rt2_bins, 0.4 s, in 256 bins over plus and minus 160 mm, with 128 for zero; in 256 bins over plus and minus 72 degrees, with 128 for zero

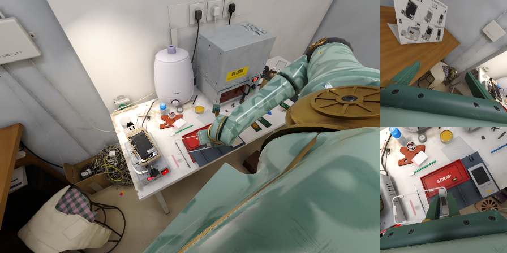R 316 -377 110, 42 -25 -87, -51 -86 0, 18. L 239 457 247, 91 -6 -41, 10 -93 36, 110. Base. Head -46 51. Camera 105 -55 656, 43 -45 -78, -72 -69 0

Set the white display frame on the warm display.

0 155 180 156 128 128 101 255 128 128 128 128 128 128 0 128 128 128 128 128
